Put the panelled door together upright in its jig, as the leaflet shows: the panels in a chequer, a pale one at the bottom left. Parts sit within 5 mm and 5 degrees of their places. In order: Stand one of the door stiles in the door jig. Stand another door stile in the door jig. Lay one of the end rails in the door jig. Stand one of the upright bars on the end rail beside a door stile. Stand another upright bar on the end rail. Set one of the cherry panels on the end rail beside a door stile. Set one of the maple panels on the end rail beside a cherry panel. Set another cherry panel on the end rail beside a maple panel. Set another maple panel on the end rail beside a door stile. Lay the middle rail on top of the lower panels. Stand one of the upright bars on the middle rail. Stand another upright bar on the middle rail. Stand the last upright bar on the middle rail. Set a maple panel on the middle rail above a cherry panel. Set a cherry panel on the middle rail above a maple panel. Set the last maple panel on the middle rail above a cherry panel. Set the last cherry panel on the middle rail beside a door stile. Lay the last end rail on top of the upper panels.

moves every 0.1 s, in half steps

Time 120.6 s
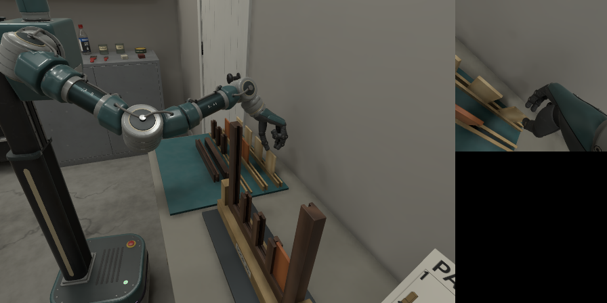C531 R541612451509597476594499534020t515529624i524565626m506564625r490540566l479539559e449575402

R498508501
R497520499
R497532499
R497534499
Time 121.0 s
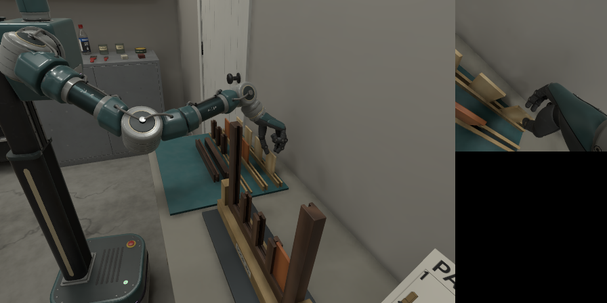C531 R541617451509597476594499534020t515529624i524565626m506564625r490540566l479539559e448576402

R497532502
R497524502
hold
R497502499
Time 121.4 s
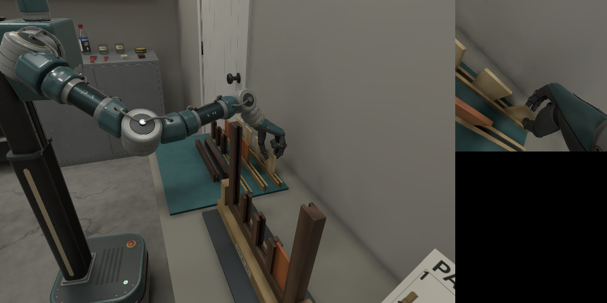C531 R541621451509597477594499534020t515529624i524565626m506564625r490540566l479539559e447578403

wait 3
Rt500503500i500495499m500497500
Rt500505500i500493500m500495500
Rt500505500i500494500m500495500
Rt500505500i500494500m500495500
